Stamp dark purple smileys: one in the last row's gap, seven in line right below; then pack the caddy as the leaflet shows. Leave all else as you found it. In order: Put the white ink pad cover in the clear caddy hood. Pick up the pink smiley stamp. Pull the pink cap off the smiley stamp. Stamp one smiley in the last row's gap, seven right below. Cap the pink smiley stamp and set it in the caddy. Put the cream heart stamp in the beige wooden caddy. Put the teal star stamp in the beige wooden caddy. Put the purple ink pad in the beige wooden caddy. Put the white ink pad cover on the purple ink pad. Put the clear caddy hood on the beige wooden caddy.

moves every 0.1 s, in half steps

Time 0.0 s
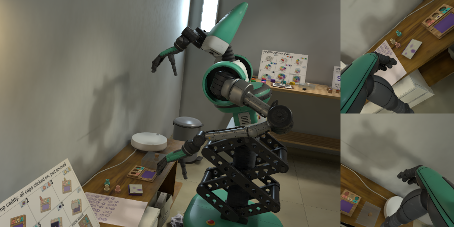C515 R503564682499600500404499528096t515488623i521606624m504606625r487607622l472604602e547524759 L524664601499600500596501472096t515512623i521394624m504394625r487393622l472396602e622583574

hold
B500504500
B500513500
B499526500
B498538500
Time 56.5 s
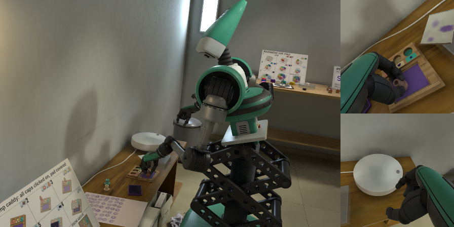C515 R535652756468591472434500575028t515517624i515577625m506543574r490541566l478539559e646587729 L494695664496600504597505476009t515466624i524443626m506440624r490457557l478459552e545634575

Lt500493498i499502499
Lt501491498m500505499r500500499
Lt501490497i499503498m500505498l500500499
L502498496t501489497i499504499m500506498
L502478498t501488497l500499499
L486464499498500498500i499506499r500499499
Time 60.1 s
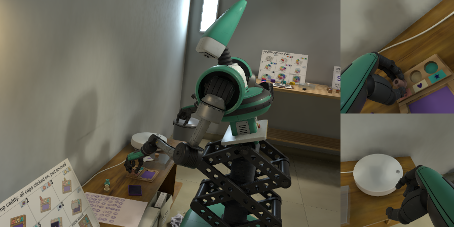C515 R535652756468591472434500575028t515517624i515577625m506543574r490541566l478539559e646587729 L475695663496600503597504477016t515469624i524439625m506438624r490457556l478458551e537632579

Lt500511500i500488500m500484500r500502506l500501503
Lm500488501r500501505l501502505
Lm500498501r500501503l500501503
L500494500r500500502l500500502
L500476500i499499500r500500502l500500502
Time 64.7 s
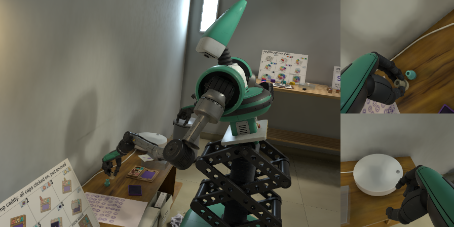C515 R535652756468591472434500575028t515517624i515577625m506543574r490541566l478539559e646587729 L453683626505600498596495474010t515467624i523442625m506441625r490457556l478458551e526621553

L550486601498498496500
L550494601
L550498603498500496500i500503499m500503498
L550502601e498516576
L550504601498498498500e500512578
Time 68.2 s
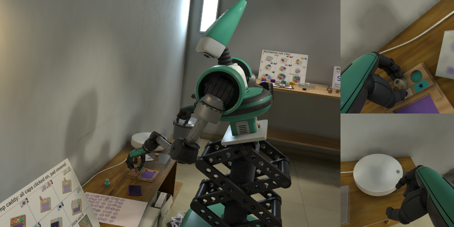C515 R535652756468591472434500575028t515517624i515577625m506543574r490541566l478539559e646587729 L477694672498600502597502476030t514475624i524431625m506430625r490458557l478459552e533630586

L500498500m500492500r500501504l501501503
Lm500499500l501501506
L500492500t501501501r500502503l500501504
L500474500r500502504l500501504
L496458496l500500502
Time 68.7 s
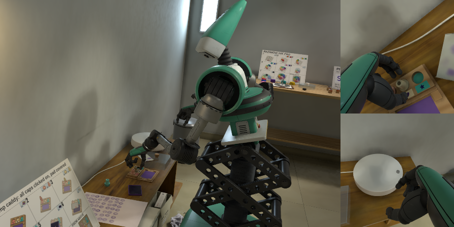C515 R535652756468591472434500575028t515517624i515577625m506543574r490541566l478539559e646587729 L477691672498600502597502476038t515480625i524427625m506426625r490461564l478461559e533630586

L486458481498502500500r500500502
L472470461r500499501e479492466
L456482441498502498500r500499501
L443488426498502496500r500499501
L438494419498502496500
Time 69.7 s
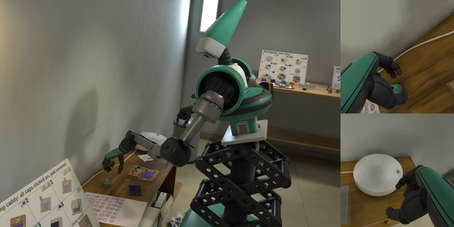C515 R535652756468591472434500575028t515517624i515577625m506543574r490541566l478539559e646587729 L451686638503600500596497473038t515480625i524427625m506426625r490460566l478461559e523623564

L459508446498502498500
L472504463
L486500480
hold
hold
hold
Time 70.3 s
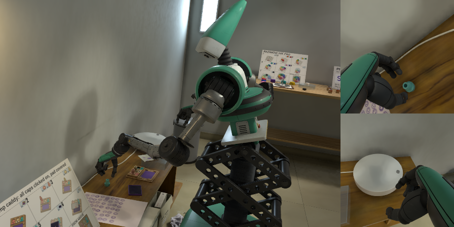C515 R535652756468591472434500575028t515517624i515577625m506543574r490541566l478539559e646587729 L446687632503600499596496472038t515480625i524427625m506426625r490460566l478461559e522621560

hold
hold
L502500502
hold
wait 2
L498514500t500495500i499503501m500503501
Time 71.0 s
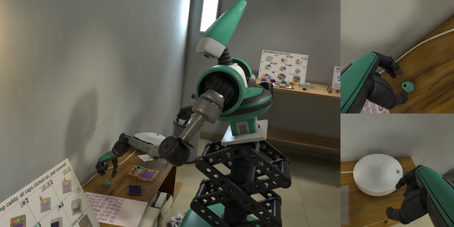C515 R535652756468591472434500575028t515517624i515577625m506543574r490541566l478539559e646587729 L447687632503600499596496472038t515480625i524427625m506426625r490460566l478461559e522621561

L498528498t500490500i499508501m500509501
L498536498t500487499i500511500m500511500
L500536498t500489500m500512500
L500528500t501491497i499506498m500504498r500500499
L500518500t500501500i500502500m500502500r499500500
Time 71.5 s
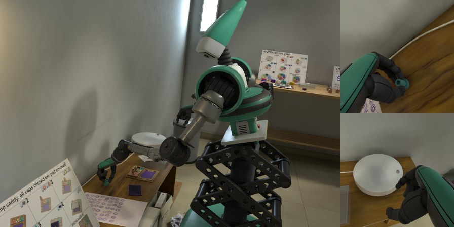C515 R535652756468591472434500575028t515517624i515577625m506543574r490541566l478539559e646587729 L446695632504600499596496472011t515465624i524439625m506439625r490460565l478461559e523623563

L500508500t500498499i500501500m500502499
Lt501485495i499507498m500509497r500500499l501500498
Lt503472489i498513495m499514494r500500497
Lt503475489l501500497
Lt502480492i498510496m500511495r500500497
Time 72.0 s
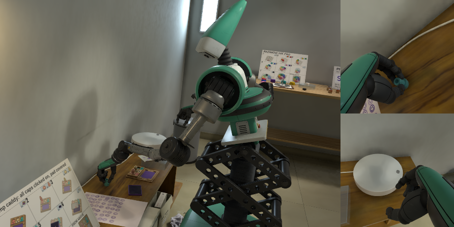C515 R535652756468591472434500575028t515517624i515577625m506543574r490541566l478539559e646587729 L446696632503600499596496472007t516463623i524440625m505441625r490460563l479460557e523623564

Lt501482493r500500497l501500498
Lt501483494m500510496l500500498
Lt500484494i498510497m500509496r500500497l500500498
Li498509497l500500498
Lt500485494m500508496r500499497l500499498
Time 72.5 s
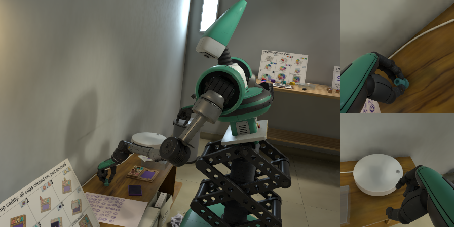C515 R535652756468591472434500575028t515517624i515577625m506543574r490541566l478539559e646587729 L446696632503600499596496472008t516463623i524440625m506441625r490460559l479460554e523623564

L500498500t500486495i498508497l500499498
L500486500t500487495r500499498l500499498
L500468500t500486495r500499499
L502448504r500499499l500499499
L509440515500498498500t500484494r500499499
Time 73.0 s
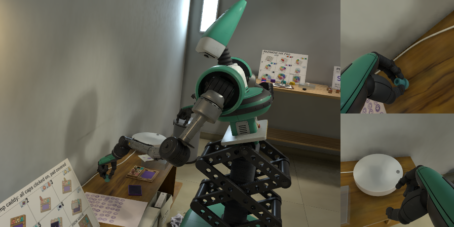C515 R535652756468591472434500575028t515517624i515577625m506543574r490541566l478539559e646587729 L447689632503600499596497472008t516464623i524440625m506441625r490459557l478459551e522622562

L528448543498498498500i498509497m500509496r500499499e493498509
L545462571496498498500t501482493i498510497r499498499e495506530
L558476588
R500500500 L559486592498498498500m500510495
L561492593498498496500t500483493
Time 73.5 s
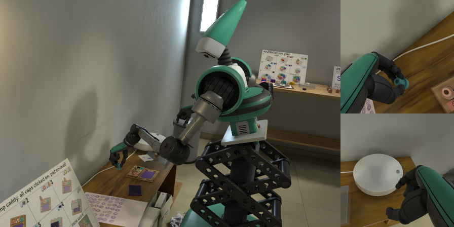C515 R535652756468591472434500575028t515517624i515577625m506543574r490541566l478539559e646587729 L459681651505600497597494474008t516463623i524440625m506441625r489457556l478458551e522624570

L561498593
L561502593498500498500
L561506593496498498500t500484494i499509497m499509496e511506575
L559506590e511500575
L556510584t500485495i498508497e513498572
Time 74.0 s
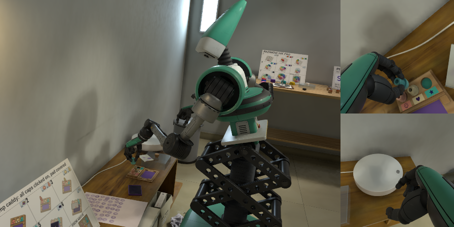C515 R535652756468591472434500575028t515517624i515577625m506543574r490541566l478539559e646587729 L474682674508600495597492476008t515463623i524440625m505441625r489457556l478458551e525627589

L540522560m500509496
L523532534498498498500
L509524513
L504508504
hold
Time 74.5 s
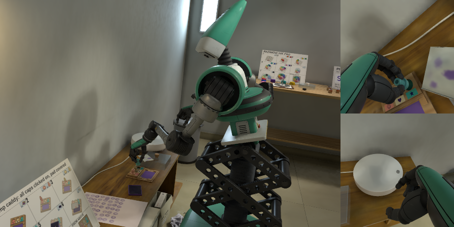C515 R535652756468591472434500575028t515517624i515577625m506543574r490541566l478539559e646587729 L479687681509599494597490477008t515464623i523440625m505441625r489457556l478458551e528626597

hold
L500500500
hold
L500508500502500502500
L502520500504500504500
L504530498502500504500
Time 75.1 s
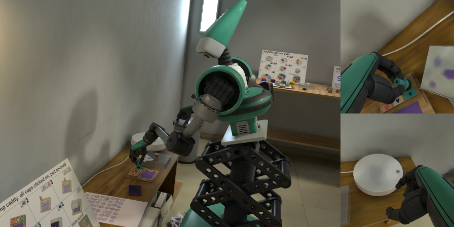C515 R535652756468591472434500575028t515517624i515577625m506543574r490541566l478539559e646587729 L479690681507600496597492477008t515464623i523440625m505441625r489457556l478458551e528627597

L502528500
L500518502
L498510500
L498506498503500506500
L502506498504500517500
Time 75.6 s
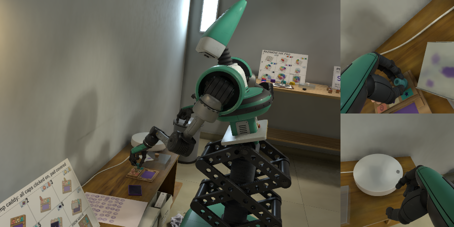C515 R535652756468591472434500575028t515517624i515577625m506543574r490541566l478539559e646587729 L479694681503600497597496477008t515464623i523440625m505441625r489457556l478458551e529627598

L506506499504500519500
L506504499
hold
hold
L502500500t500493498i499504499m500504498
L502500500500500500500t501500500i500501500m500501500
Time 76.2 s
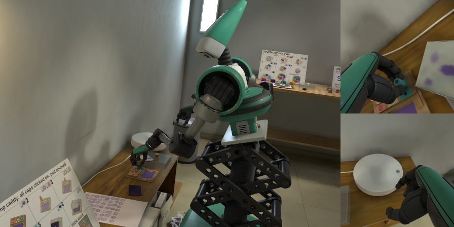C515 R535652756468591472434500575028t515517624i515577625m506543574r490541566l478539559e646587729 L479694681497600498597503477008t515464624i523440625m505441625r489457556l478458551e531628596

Lt500501500i500499500m500499500
Lt500502500i500498500m500498500
Lt500502500i500498500m500497500
Lt500502500i500497500m500497500
Lt500509500i500491500m500490500r500502504l501502502
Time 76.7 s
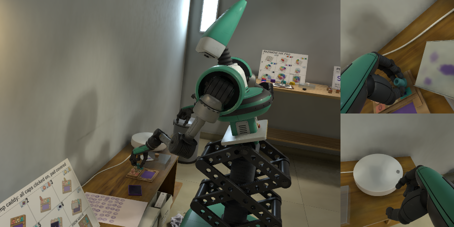C515 R535652756468591472434500575028t515517624i515577625m506543574r490541566l478539559e646587729 L479694681497600498597503477014t515467624i524437625m505438625r489457556l478458551e531628596

Lt500512500i500489500m501486500r500501503l500501503
Li500492500r500502507l501502506
Lm501496500r500500504
Lt500503500r500500504l500500502
L500486500t500506500i500496500m500497500r500500502l500500502
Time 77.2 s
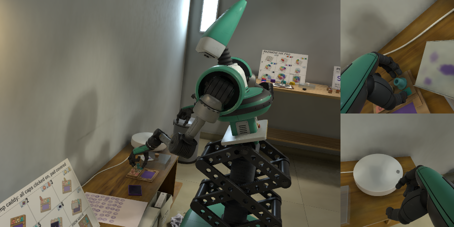C515 R535652756468591472434500575028t515517624i515577625m506543574r490541566l478539559e646587729 L479694681497600498597503477037t515479624i524427625m506426625r490459563l478461557e531628596

L500466500t500511500i500490500m500491500r500500502
L498454496500506500500t500515500i500485500m500486500
L499456492500514500500t500518500i500483500m500483500r500500501l501500501e483498470
L500466478498524500500t500518500i500482500m500483500r500501501l501500501
L502476456498530500500t500517499i500484499m500483500
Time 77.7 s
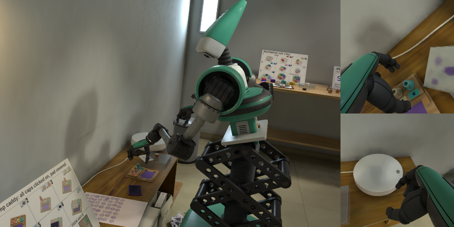C515 R535652756468590472434500575028t515517624i515577625m506543574r490541566l478539559e646587729 L479685679496600498595503468079t515500624i524406626m506406625r490459565l479461559e529628590

L504486438498534500500r500501501
L503490430500536500500
L503492426498538500500
L504494424498538500500e481472404
L503498426498536498500e481464408
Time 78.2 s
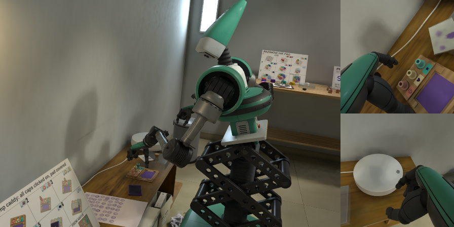C515 R535652756468590472434500575028t515517624i515577625m506543574r490541566l478539559e646587729 L480682662495600498580503440096t515511623i524396625m506395625r490460566l479461559e525625566

L503500426500536498500e483458412
L503500426500536498500
L501500426498536500500
L501502426498536500500
L503506426498536500500
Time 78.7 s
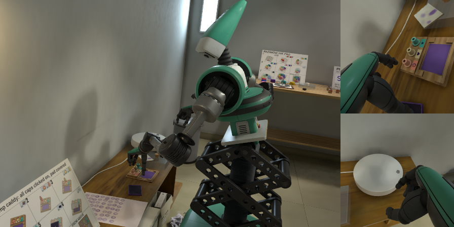C515 R535652756468591472434500575028t515517624i515577625m506543574r490541566l478539559e646587729 L481682643494600498557502418096t515511623i524396624m506395625r490460566l479461559e522613545

L503508426498538498500
L503510428498538498500
L500516436500536498500
L501528450500534498500
L499534466498530500500
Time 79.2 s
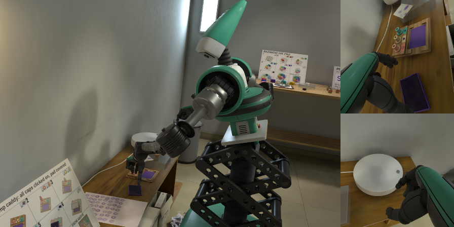C515 R535652756468591472434500575028t515517624i515577625m506543574r490541566l478539559e646587729 L482686627494600499527501404096t515511623i524396624m506395625r490460566l479461559e519600534

L500534484498524500500
L498526496500514500500
L498512500500506500500
L500502500
hold
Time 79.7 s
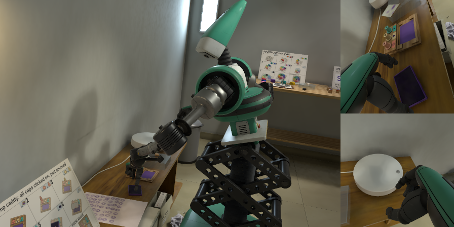C515 R535652756468591472434500575028t515517624i515577625m506543574r490541566l478539559e646587729 L481691625494600499516500401096t515511623i524396624m506395625r490460566l479461559e516600536

hold
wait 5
L500514502
L498526502
L500532502
L500530500
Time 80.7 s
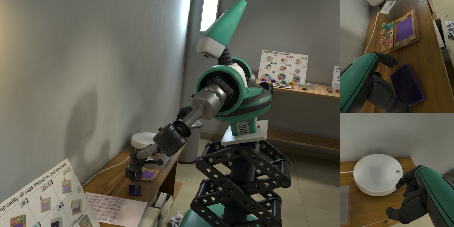C515 R535652756468591472434500575028t515517624i515577625m506543574r490541566l478539559e646587729 L481696625494600499516500401096t515511623i524396624m506395625r490460566l479461559e516602538

L500526500
L500520500e493504509
L500510500
hold
hold
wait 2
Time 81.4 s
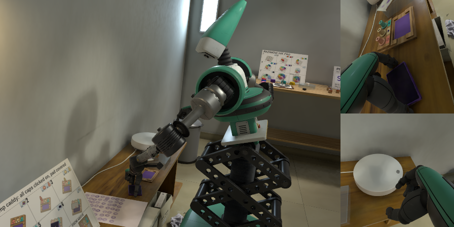C515 R535652756468591472434500575028t515517624i515577625m506543574r490541566l478539559e646587729 L481700625494600500516501401096t515511623i524396624m507395625r490460566l479461559e515603540

L500500500t500493501i500504501m500503500
L500498500t500490501i500508501m500506500
hold
Lt500493500i500505500m500506500
Lt500499500i500499500m500506500
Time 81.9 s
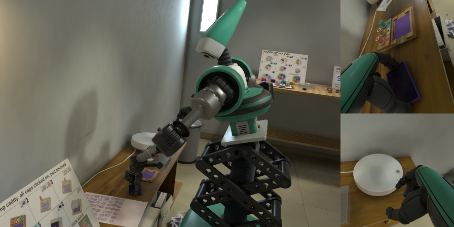C515 R535652756468591472434500575028t515517624i515577625m506543574r490541566l478539559e646588729 L481699625494600499516500401086t515502624i524401625m506400625r490460566l479461559e515603540

Lt500497501i500502501m500502501
Lt500492501i500506501m500504501r500500499l500500499
Lt500486501i500508501m500505501r500500497l500500497
Lt500484501m500506500l501500497
Li499507501r500500497
Lr500500497l501499498
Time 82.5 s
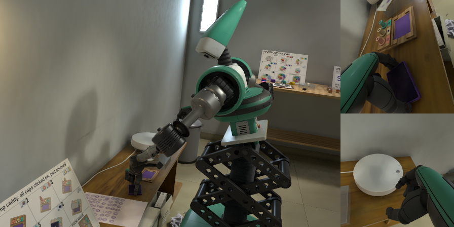C515 R535652756468591472434500575028t515517624i515577625m506543574r490541566l478539559e646587729 L481699625494600499516500401085t515502624i524402625m507401625r490460562l479461556e515603540

Ll500500498
L500498500r500500497l500500498
L500486500t501486501r500499497l500500498
L500470500500502500500
L500452504502506502500r500499497l500499498
L505440511502510504500
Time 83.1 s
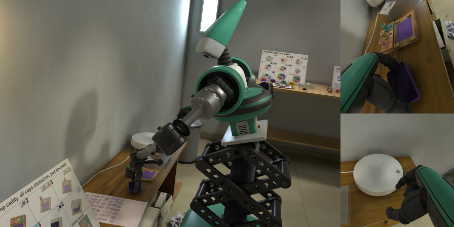C515 R535652756468591472434500575028t515517624i515577625m506543574r490541566l478539559e646587729 L481694625493600499514500401085t515502624i524402625m507401625r490459558l478460553e515600538

L514440540504516504500
L523448571503522506500r500499499l500499499
L529468593505522507500
L532484602505520507500
L532496604505520507500r500498499
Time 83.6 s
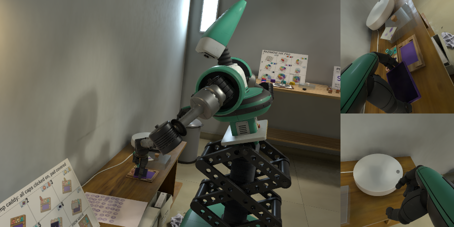C515 R535652756468591472434500575028t515517624i515577625m506543574r490541566l478539559e646588729 L487684643488599504498504400085t515502624i524402625m507401625r490458556l478459551e512603543

L532502604503520506500
L532512600503520506500e480530578
L529522589505520507500
L520534558505516507500
L509540527504512504500
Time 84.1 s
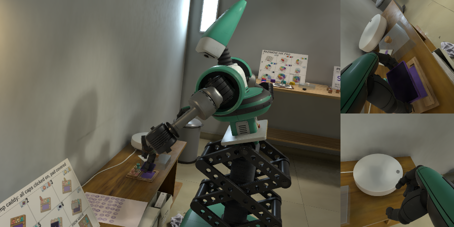C515 R535652756468591472434500575028t515517624i515577625m506543574r490541566l478539559e646587729 L494688666484598510481507402085t515502624i524402625m507401625r490457556l478459551e508610562

L503528506
L500510502
hold
hold
L500510502502500504500
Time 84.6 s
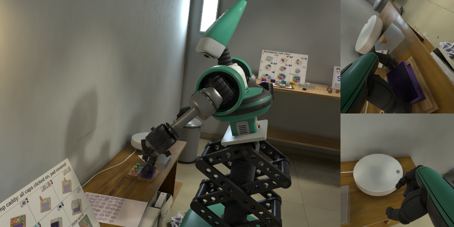C515 R535652756468591472434500575028t515517624i515577625m506543574r490541566l478539559e646587729 L494692667483598511478507403085t515502624i524402625m507401625r490457556l478459551e508611564

L500520504501500506500
L500522504501500506500
L500514500
L503506494
L503504490498500498500
